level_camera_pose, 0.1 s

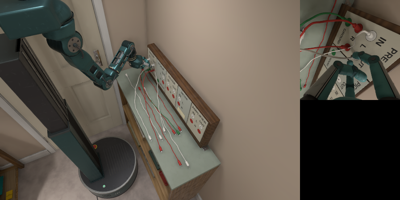R -28 830 1005, 70 64 32, 58 -77 27, 25, tips 0 30 107, 14 8 153, -14 8 153. Base. Camera 1864, -2 77 64, 100 2 0
R493708501570564532558423527025t500500500i500500500m500500500 B500500500

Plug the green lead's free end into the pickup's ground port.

R490703496572563529559422522025m499500500
